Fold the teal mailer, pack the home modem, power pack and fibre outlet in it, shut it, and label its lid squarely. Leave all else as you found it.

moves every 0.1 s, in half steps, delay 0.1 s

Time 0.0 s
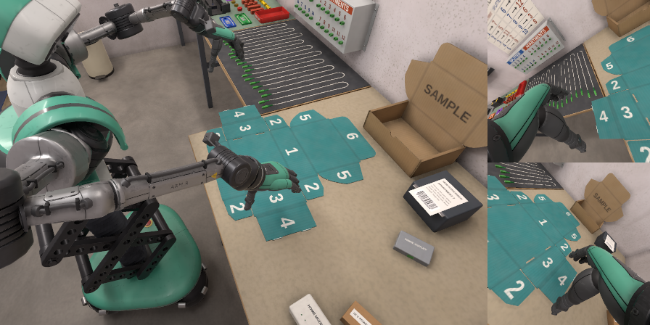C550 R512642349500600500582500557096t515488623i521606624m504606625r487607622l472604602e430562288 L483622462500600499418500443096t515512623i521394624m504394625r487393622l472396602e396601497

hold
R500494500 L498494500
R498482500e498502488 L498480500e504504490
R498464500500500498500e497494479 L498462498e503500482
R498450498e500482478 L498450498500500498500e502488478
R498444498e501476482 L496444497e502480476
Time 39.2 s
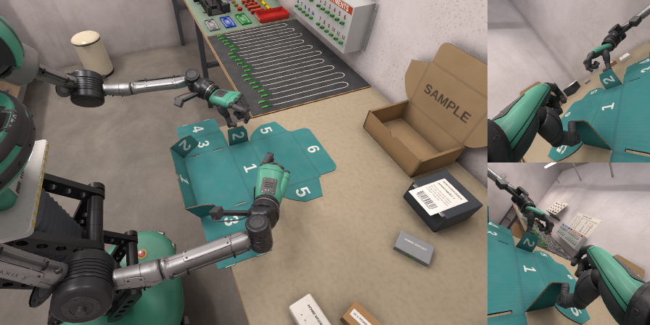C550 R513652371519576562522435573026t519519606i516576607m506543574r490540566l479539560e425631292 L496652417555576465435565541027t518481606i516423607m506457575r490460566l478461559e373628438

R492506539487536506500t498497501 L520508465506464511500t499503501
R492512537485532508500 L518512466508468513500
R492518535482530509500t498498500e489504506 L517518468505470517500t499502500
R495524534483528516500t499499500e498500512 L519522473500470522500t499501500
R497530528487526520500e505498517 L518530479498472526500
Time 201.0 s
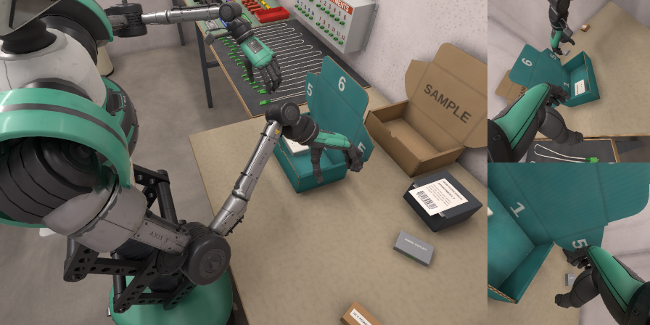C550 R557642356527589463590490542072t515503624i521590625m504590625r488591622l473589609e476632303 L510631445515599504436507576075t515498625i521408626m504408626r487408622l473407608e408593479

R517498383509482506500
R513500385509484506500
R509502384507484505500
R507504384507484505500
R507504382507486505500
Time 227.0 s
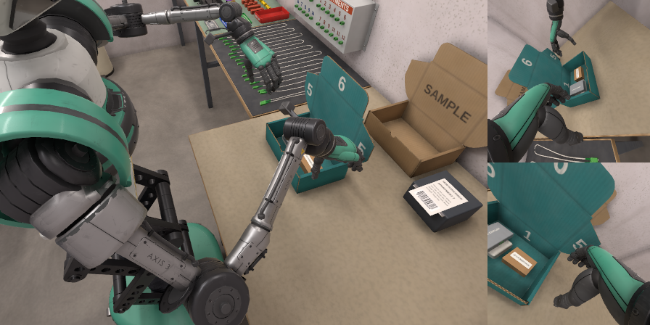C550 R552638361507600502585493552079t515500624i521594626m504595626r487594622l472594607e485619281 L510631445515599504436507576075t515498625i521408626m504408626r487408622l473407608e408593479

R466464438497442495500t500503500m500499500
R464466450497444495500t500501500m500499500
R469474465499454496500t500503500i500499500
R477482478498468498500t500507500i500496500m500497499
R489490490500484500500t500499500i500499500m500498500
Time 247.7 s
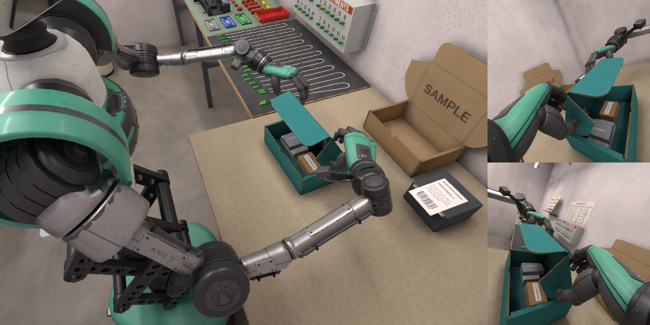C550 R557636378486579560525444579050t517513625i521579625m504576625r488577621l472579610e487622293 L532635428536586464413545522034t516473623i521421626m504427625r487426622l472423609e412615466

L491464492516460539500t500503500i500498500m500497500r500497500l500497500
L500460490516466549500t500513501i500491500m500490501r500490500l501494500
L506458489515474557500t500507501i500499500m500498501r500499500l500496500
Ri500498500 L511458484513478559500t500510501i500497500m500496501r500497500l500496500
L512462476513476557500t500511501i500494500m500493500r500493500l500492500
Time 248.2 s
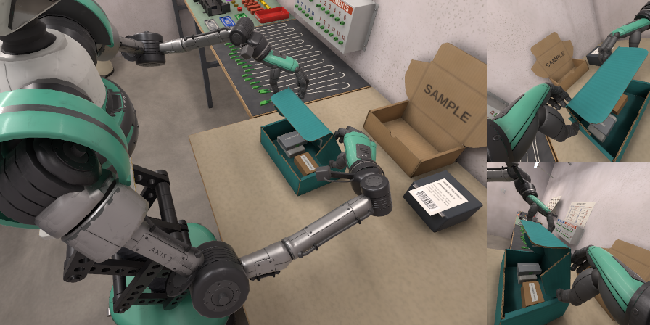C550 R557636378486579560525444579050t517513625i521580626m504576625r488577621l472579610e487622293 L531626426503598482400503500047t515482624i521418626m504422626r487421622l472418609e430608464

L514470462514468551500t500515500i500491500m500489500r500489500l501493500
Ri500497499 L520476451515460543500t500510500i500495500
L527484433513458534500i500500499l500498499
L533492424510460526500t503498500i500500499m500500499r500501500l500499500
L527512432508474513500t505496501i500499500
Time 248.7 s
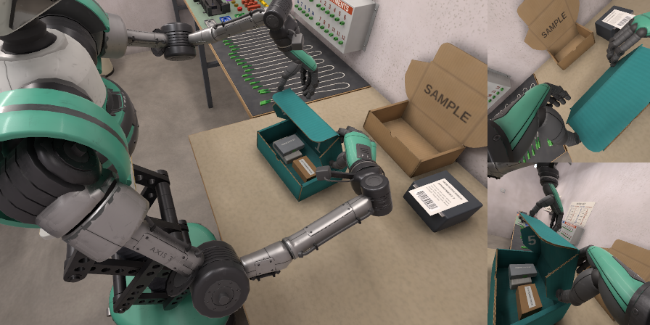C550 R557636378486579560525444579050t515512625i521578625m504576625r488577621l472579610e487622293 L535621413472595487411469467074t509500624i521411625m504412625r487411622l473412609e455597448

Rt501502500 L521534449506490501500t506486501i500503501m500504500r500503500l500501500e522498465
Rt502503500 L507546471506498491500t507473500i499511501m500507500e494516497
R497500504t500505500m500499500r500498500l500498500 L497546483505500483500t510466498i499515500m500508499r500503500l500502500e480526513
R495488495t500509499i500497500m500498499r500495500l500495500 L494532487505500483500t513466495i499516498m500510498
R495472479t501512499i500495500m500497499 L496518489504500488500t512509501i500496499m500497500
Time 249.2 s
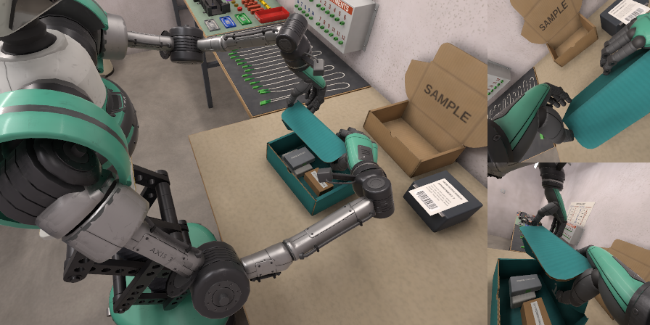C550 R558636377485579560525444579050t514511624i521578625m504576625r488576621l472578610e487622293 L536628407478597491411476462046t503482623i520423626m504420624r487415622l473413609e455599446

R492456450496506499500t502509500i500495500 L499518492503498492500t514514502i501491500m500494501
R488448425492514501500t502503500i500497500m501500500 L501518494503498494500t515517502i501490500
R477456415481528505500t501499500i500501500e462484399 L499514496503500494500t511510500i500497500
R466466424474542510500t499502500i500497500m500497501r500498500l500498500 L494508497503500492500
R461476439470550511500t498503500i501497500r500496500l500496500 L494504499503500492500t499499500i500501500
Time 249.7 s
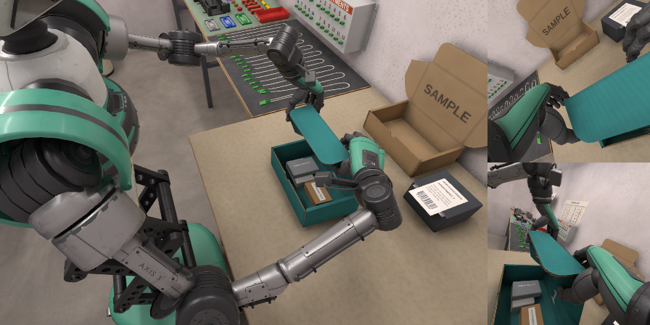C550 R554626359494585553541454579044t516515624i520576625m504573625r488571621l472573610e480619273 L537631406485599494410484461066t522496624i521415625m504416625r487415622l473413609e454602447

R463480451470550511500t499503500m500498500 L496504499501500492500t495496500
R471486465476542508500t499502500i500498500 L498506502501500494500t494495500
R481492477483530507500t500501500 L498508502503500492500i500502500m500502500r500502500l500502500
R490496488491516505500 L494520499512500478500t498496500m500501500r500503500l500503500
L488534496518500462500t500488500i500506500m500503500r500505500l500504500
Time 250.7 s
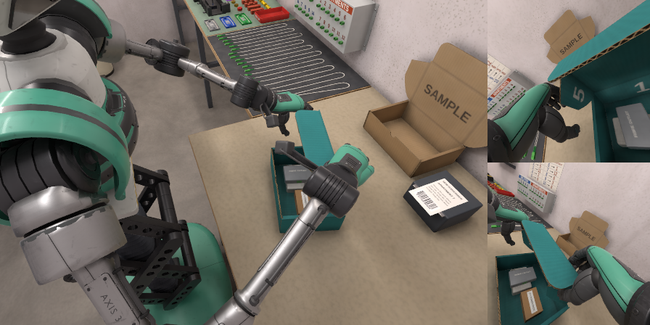C550 R548624350503593537568472568043t514515625i521575626m504571625r488568621l472570610e474611259 L533644404528595513413531462049t515484624i521421625m504420625r487420622l473418609e439613453

L482518497503500492500t500503500i500498500m500499500r500498500l500499500
L488508502t500506500i500495500m500495500r500495500l500496500
L487506504500500498500t500502500i500498500m500498500r500498500l500498500
L488506502500500502500t500506500i500494500m500494500r500495499l500495499
L488508498497500506500t500504500i500496500e499496506
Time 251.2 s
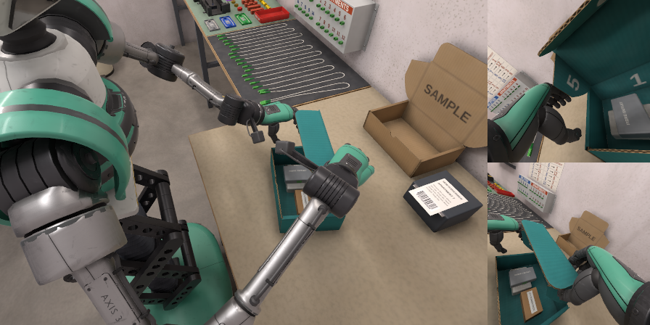C550 R548624350503593537568471568043t514515625i521575626m504571625r488568621l472570610e474611259 L529648404533593515415536463062t515491624i521414625m504415625r487414622l473412609e436615454

L490512496493500517500i500497500r500497500
L492516499490500527500
L496518499490500527500
L498516500491500521500
L498496500494500511500
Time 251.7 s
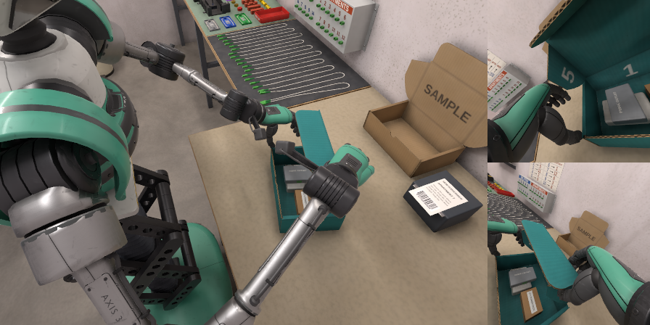C550 R548624350503593537568471568043t514515625i521575626m504571625r488568621l472570610e474611259 L526652403518598508410519461069t515495624i521411625m504411625r487411622l473410608e438614453

L498468502
L492444513
L485436532
L477442555e476470547
L470458570
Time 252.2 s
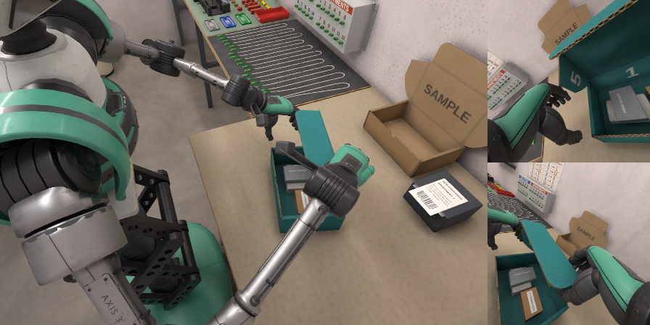C550 R548624350502593537568471568043t514515625i521575626m504571625r488568621l472570610e474611259 L524640409515599506409516461069t515495624i521411625m504411625r487411622l473410608e436610459

L471476564
L480488545
L490496523
L497498508
hold
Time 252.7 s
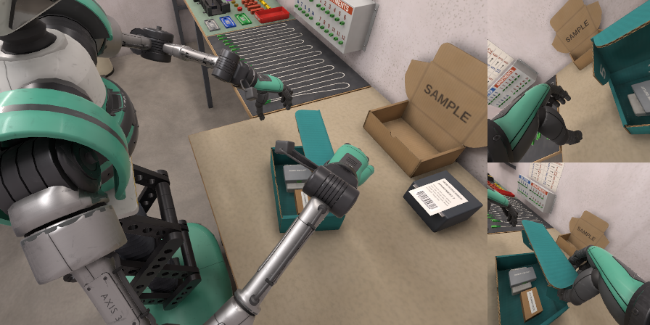C550 R548624350503593537568471568043t514515625i521575626m504571625r488568621l472570610e474611259 L519637419515599506409516461069t515495624i521411625m504411625r487411622l473410608e429607466

hold
Re497512508
Re492532525
Re487550542
Re486554550
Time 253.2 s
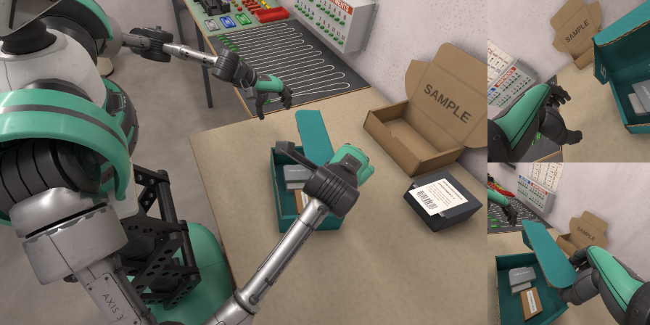C550 R548624350503593537568471568043t514515625i521575626m504571625r488568621l472570610e472617264 L519637419514599506409516461069t515495624i521411625m504411625r487411622l473410608e429607466

Re487554555
Re488550559
Re489540553
hold
hold
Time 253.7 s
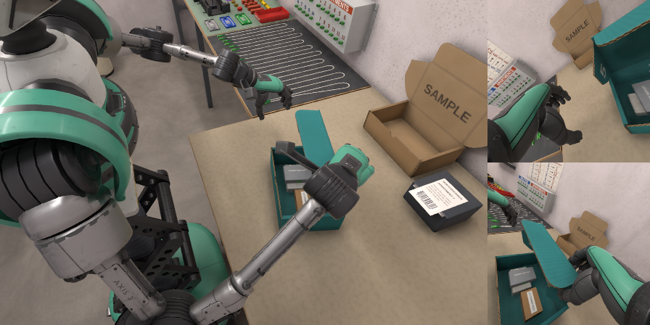C550 R548624350502593537568471568043t514515625i521575626m504571625r488568621l472570610e470627276 L519637419515599506409516461069t515495624i521411625m504411625r487411622l473410608e429607466

hold
L510488502496512497500t500494500i500505500m500505500r500504500l500507501
L522474504491524492500t500489500i500510500m500510500r500510500l500512501
L536462506487538490500t500488500i500512500m500512500r500512500l500508500
L542458505484546487500t500495500i500502500m500501500r500506500
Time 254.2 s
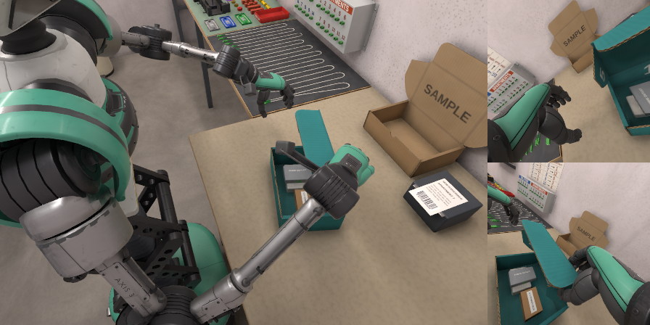C550 R548624350502593537568472568043t514515625i521575626m504571625r488568621l472570610e470627276 L522634419518598501406517470054t515487624i521419625m504418625r487418622l473419610e426604469

L548456504482554485500t501482497i500508499m500504499r500504500l500502500
L553456500479558482500t500498500i500503500m500503500
L555460499479558482500t500492499i500507500m500505500
L556466495479558482500t499506501i500499500l500501500
L557472483479558482500i500499500
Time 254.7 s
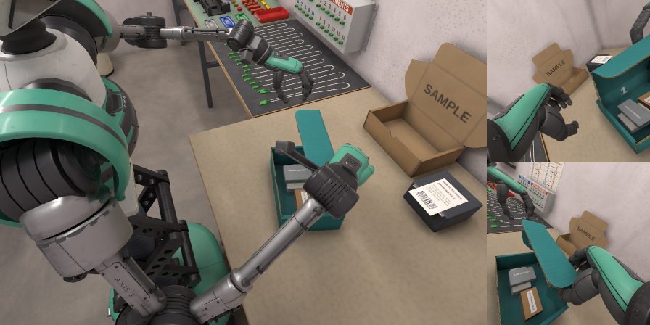C550 R548624350503593537568472568043t514515625i521575626m504571625r488568621l472570610e470627276 L537623418524593472406530518035t515476623i521427625m504425625r487424622l473422609e426598472

L557480471479554482500t500505501
L542496454484536485500
L522516441491518492500
Rt501502500 L507528434
R498500500t500501500i500499500 L502530436500500498500e515510482
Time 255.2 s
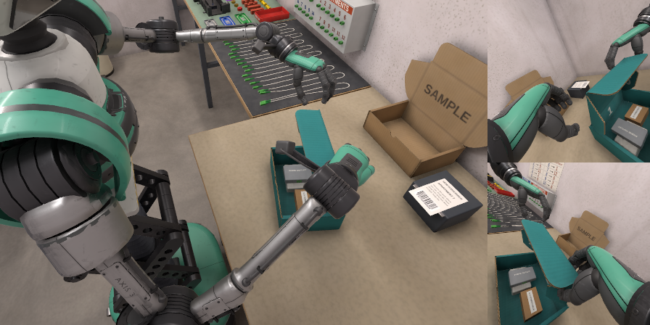C550 R548624350502593537568472568043t515515625i521575626m504571625r488568621l472570610e470627276 L546623405523586455417542538041t515481624i521425625m504425625r487424622l473422609e437602464

R498502498504506499500 L495522442500494498500
R497504495511512498500t500499500i500500499 L492510450500490498500t500498500i500502500m500501500r500502500l500502500
R493508491517520493500t500500499i500500499 L489504456499492496500t500495499
R490512488522524487500t501504500i500498500r500504500l500504500 L490504460497498493500t501489499i500504500m500502500
R484516487523522481500t501511499i500495500m500499500r499500500l500499500 L486508475494502487500t502485497i500506499m500503499
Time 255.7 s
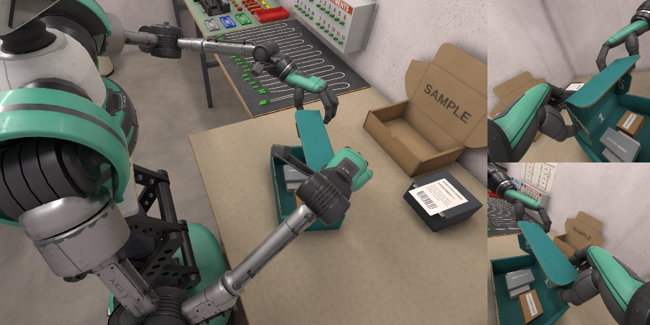C550 R547625349512588546574461555044t514514624i521575625m504571625r488569621l472571610e460631276 L544626393527585456417544534036t513478624i521428625m504427625r487426622l472424609e437604462

R477520490520514475500t502519497i500490499m500497499r500499500 L477514490491506480500t502503500i500499500m500500501
R469524491519508473500t502521496i500488498m500495499 L468520499488510476500t502507501m500499501
R465528492517502472500t500510498i500493498m500498499 L464526500486514475500t501509501i500498500
R467530493516492476500t499502500i500494499m500497500r500496500l500497500e429498488 L467530501488516476500
R468534495513484480500i500496500r500497500e453490476 L472534499489518478500t501505500i500498500m500498499r500498500l500498500
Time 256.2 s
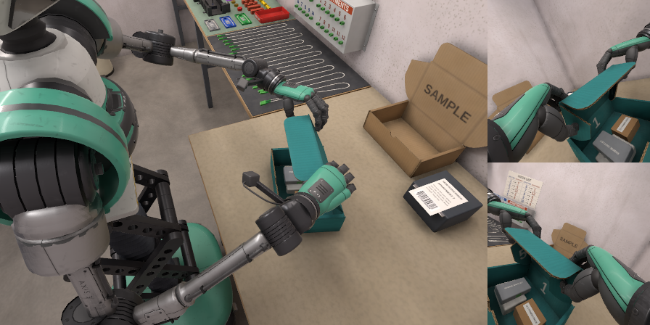C550 R540630347532574559565438543024t516529623i521570625m504567624r488567621l472568610e437635276 L537631392539574445431563536041t514482624i521426625m504427626r487426622l472424609e427612463

R475538494513476484500t500501500i500499500m500499500r500499500l500499500e478486474 L476536500490524484500
R481540493510470489500t501501500i500501500m500502500r500503500l500503500 L479534503494530489500m500498500l500498500
R487534492505466493500t501500500i500501500m500503500r500504500l500504500 L487528506495534493500
R493526495503464496500t500501500i500498500m500501500r500502500l500502500 L493524507497534495500t502503500i500496500m500496500r500496500l500496500
R499514494495464503500t500500499i500497500m500501500r500501500l500501500 L499512506502532502500t502505500i500494500m500494500r500494500l500494500
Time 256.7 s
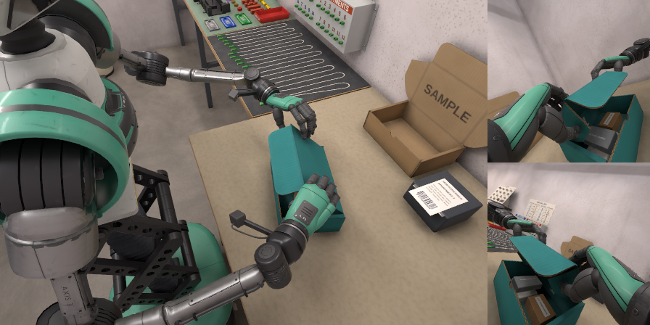C550 R535638346522567571547429552029t516527623i521574626m504568624r488568621l472570610e436633272 L532639392530567432448571547048t515486624i521423625m504424625r487423622l472421609e426622453

R503504492489466508500t500498499i500500499m500504500r500504500l500504500 L501504506507530507500t502505500m500495500
R506500491484470510500t499489500i500507499m500511500r500512500l500513500 L505496507513528510500i500498500
R506498489484474512500t499485501i500507499m500511501r500512500l500513500 L505496509516524511500t499500500
R506496491486480510500t498485501i500506500 L504494511516520511500t498498500
R503498494489486506500t499491501 L504492515513514510500t498497500
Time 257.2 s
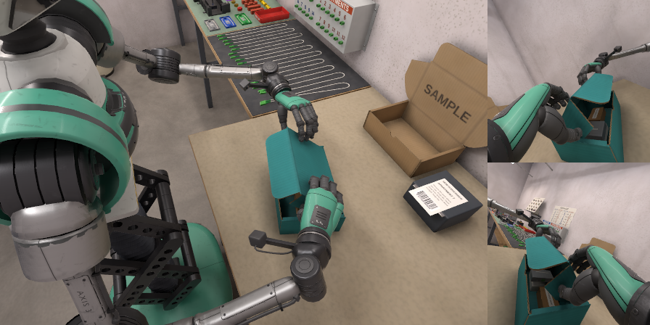C550 R535639344501575566538438569051t515515624i521583625m504579625r488580621l472583610e451628267 L532639394510574434455563563057t516490624i521418625m504419625r487418622l472416609e438615452

R500498498t500499500m500501500 L506470527507508507500e524466514
R500498500498498502500t500503500i500499500m500501500 L507444542505500505500t500502500i500498500m500496500r500496500l500496500
Ri500498500 L503428553511484506500t500508500i500492500m500492500r500492500l500493499
Ri500497500 L495428554518466513500l500494499
R498500500i500496500 L487444544523452518500t500505500
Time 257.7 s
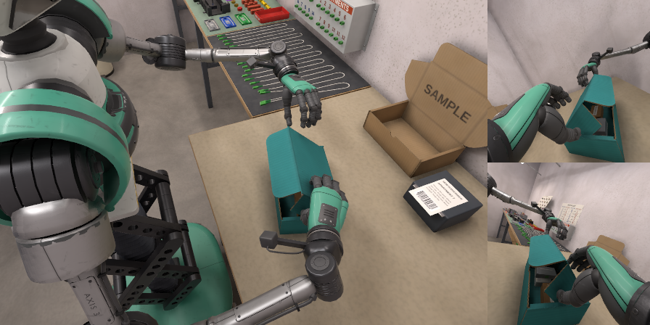C550 R536639343496577563536442573056t515512624i521585625m504581625r488581621l472584610e454627266 L533628403506580441450554568065t515493624i521413625m504413625r487413622l472411609e437606461

L483462530525448518500l500498500
Ri500496500 L485480516522456516500
Ri500495500 L489488506516468513500
L494496501509484508500
hold
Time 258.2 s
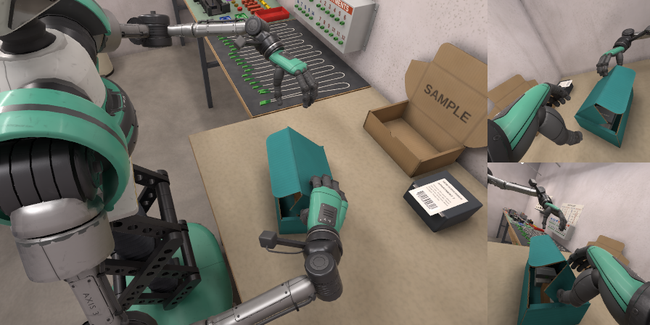C550 R535639343496577564536442573055t515512624i521584625m504581625r488581621l472584610e454627266 L530621410512591460421533552070t515496624i521411625m504411625r487411622l472409609e428597472

Ri500495500
Ri500494500 L500500500
Ri500494500 L500500500500498500500t500502500i500498500m500497500r500497500l500497499e499492504
Ri500494500 L499498496505490505500t500504500i500496500m500496500r500496500l500496498
Ri500494500 L498494489512480512500
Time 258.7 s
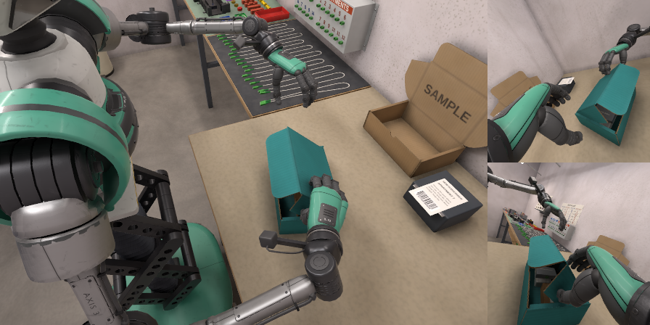C550 R535639343496577563536442573054t515512624i521582625m504581625r488581621l472584610e454627266 L530621410511592463418530549076t515498624i521408625m504408625r487407622l473408608e428595473

Ri500495500 L495492481519468519500
Ri500495500 L496492473524458524500
L498492465528452527500
L499492455530450527500
L499492441530450527500
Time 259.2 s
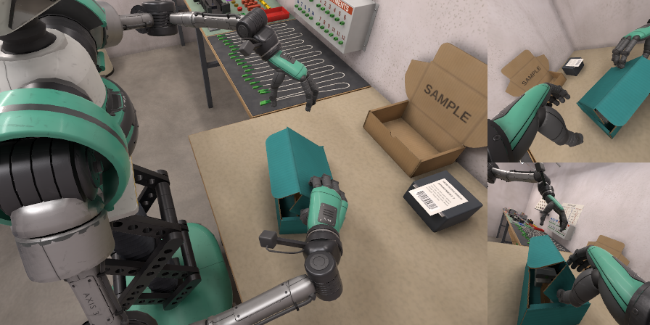C550 R535639343496577563536442573054t515512624i521582625m504581625r488581621l472584610e454627266 L529620402499599487402501517078t515500624i521407625m504407625r487407622l473409608e439588469

Ri501495500 L502494425528452525500
L503500405521464520500
L503510393514478512500t500498500i500502500m500502500r500502500l499498499
L502528401t500495500i500503500
Ri499496500 L503544421t500498500i500502500e531512444
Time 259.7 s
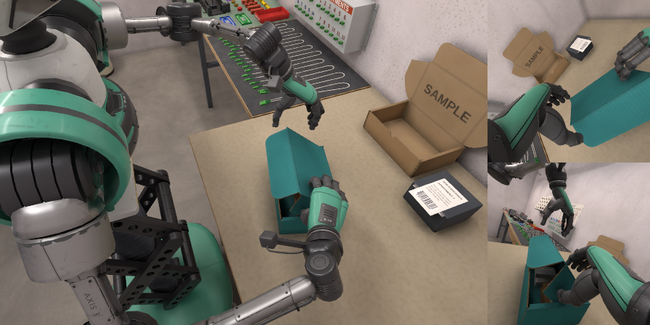C550 R535639343496577563536442573054t515512624i522581626m504581625r488581621l472584610e454627266 L529622381488599500401488494075t515498624i521409625m504409625r487408622l473410609e460585449

L502558452500500498500e513520468
L500560474499500494500t500498500i500503500m500503500r500502500l499499500e500524486
L498554489500500490500t500495500m500501500r500503500
R500498498t500497500i500499500m500503500r500503500l501503500 L497540495500500486500t500498500m500502500r500501500l500501500
R504486490t500495500i500505500m500505500r500506500l501505500 L498526500500500486500t501495500i500503500r500506500l500504500
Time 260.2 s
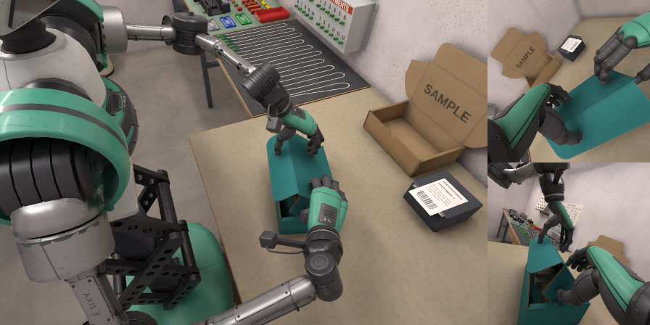C550 R535639343496577563536442573055t515511624i521579626m504582625r488583621l472586610e454627266 L529636374496600500400496494069t514495624i521412625m504411625r487411622l473411609e460590445

R506472479i500507500 L502514500500500486500t501493500i500504500m500502500l500504500
R507454459498504500500 L504508501500500486500t501491500i500504500m500503500r500506500l500503500
R504442440495510503500 L504506501501500484500t501491500i500504500m500503500r500504500l500503500
R493444432489526508500 L504506501501500484500t501492500i500503500m500503500r500504500l500503500
R482454434482540513500 L504506501500500486500t501492500i500504500m500504500r500504500l500504500
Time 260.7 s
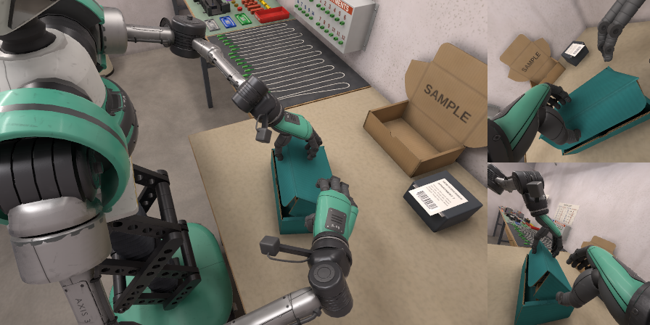C550 R535627330501581559547447571063t515508624i521585626m504586625r488587621l473589609e451622259 L530638374508600501401508494058t514490624i521418625m504415625r487419622l473417609e458592447

R477464444479548515500 L502506500500500488500
R479470452479548515500 L502506500500500488500t502493500i500503500m500503500r500503500l500503500
R483480465484538512500 L504506503502500488500t501493500i500503500m500503500r500503500l500503500
R489488478489524508500 L502508502502500486500t501501500i500501500r500499500l500499500
R498494489495512503500 L498520502502500478500t501498500i500501500m500501500r500502500l500502500
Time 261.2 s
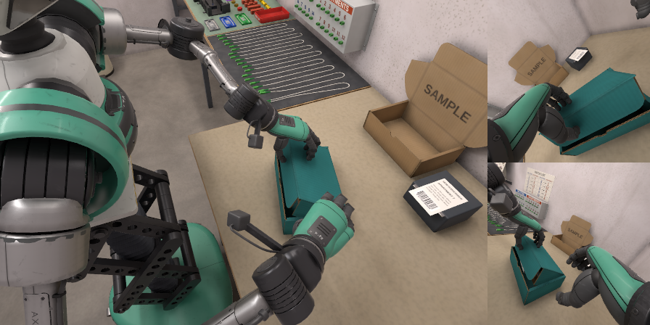C550 R531621319510589545572462558063t515508624i521585626m504586625r488587621l473589609e438615250 L531639374519598501402520494051t514487624i521422625m504419625r487422622l472420609e457594448

L492534501503500472500t501501500i500498500r500497500l500497500
L482540501502500476500l500497500e480526511
L478536500501500482500t501502500i500495500m500498500r500494500l500494500e482520509
L481526503500500490500t501503501i500495500m500498500
L485518504501500494500i500496500m500499500r500497500l500497500
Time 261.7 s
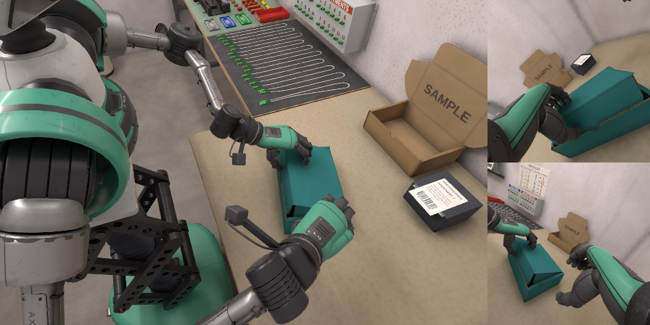C550 R532621319511589545573462557063t515508624i521585626m504586625r488587621l473589609e438615250 L528646374535594502407535495058t515489624i521416625m504415625r487417622l472415609e452600450

L489512506t500504500i500495500m500498500r500496500l500497500
L489508508500500498500i500496500m500498500r500496500l500496500
L486508510500498502500t500504500i500495500m500498500r500495500l501498500
L487512506498498510500l501499500
L489516504498498522500t500502500l500499500
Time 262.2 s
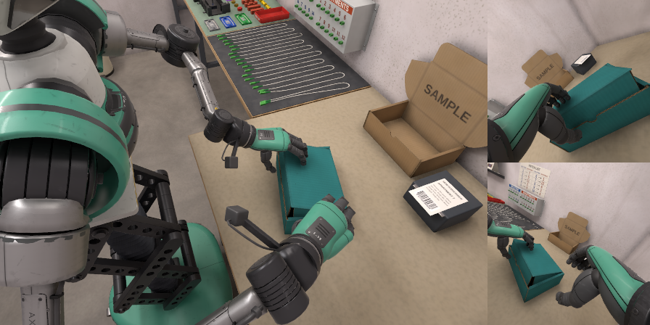C550 R532621319511589545573462557063t515508624i521585626m504586625r488587621l473589609e438615250 L524648375535594502407535494071t515494625i521408625m504408625r487412622l473411609e450601452

L491520503499500530500i499501500m500503499
L494520501499500528500i500503500m500504499l500499500
L498516500498500522500m500505500
L500494500i500502500m500505500e510488500
R498500500 L499468504499500504500e509480506
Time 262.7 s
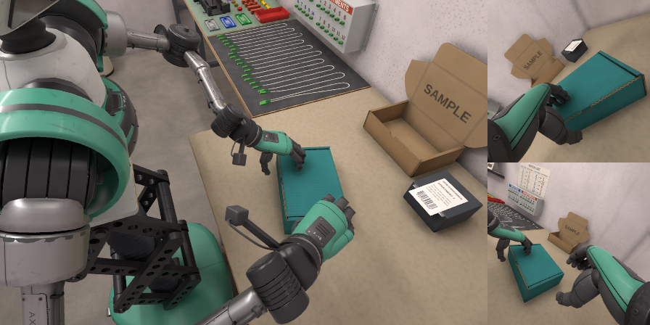C550 R532621319511589545573462557063t515508624i521585626m504586625r488587621l473589609e438615250 L522651375516599501401516494068t515495624i521411625m504412625r487411622l473410609e452600451

L499444518e501472520
L498432536m500499500
L496442560
L496458576
L497478568
